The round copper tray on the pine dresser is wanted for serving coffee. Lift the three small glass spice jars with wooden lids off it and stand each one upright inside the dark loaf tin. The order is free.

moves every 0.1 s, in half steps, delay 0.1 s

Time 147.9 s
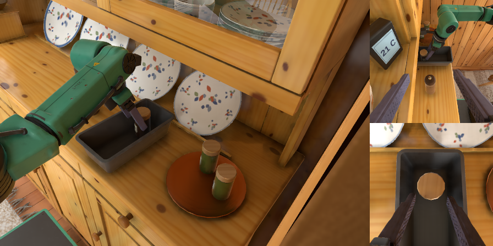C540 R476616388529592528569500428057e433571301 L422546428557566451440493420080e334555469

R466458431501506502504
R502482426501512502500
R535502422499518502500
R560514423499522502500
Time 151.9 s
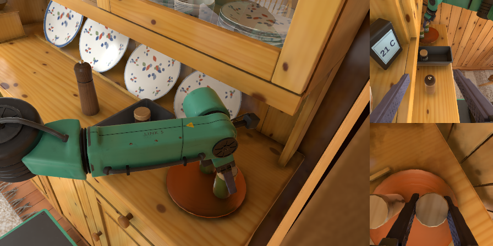C540 R536624347535593510527500404045e444564309 L422546428557566452440494420080e334555469

R466514477
hold
hold
hold
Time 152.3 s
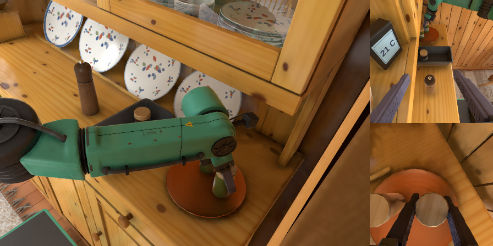C540 R535624347536593510527500404045e444564309 L421546428557566452440494420080e334555469

R466492477499500502500
R469448488505502496500e502496501
R455452489505502496500e495496491
R440478489502500499500e488502487
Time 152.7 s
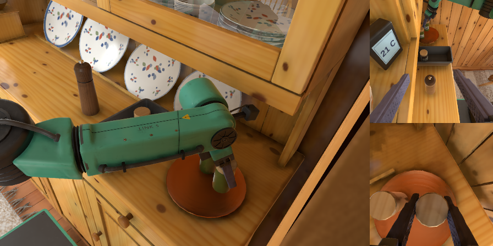C540 R534618347536593511527501404045e443563307 L422546428557566452440493420080e334555469

R443478499506498498500e491506492
R447466506507498496500
R429464515505492496500
R404466529504482499500
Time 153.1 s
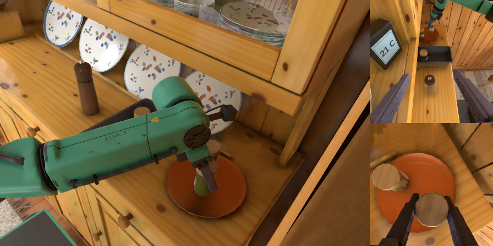C540 R522616344537592510527500404045e434569301 L422546428557566452440494420080e334555469

R393468547501476502500
R395464561501474504500
R400464570503474503500
R403468573503476503500
